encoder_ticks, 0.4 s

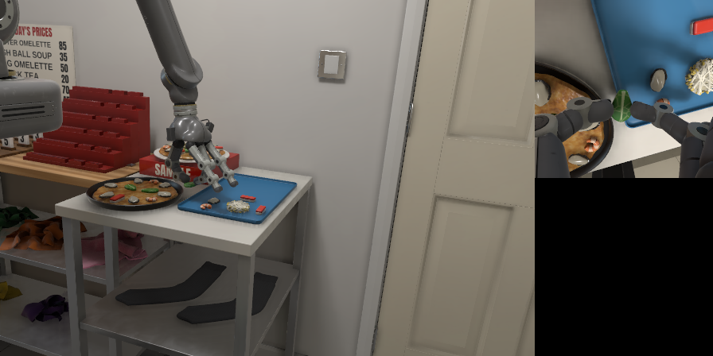R joints -4 45 -15 114 -1 25 84, 531 -107 52, -2 -14 -99, -20 -97 14, 19, tips 0 -24 158, 30 114 166, 0 18 161, -30 113 166. Torso joints 861. Base. Camera -378 -673 379, 90 35 -27, 38 -92 6
1998,2565,1883,3343,2040,2338,3001,19,0,-24,158,30,114,166,0,18,161,-30,113,166,861,0,0,2048

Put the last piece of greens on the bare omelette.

1882,2533,1890,3452,2055,2260,3041,4,0,-22,157,30,114,166,0,15,159,-30,113,166,861,0,0,2048
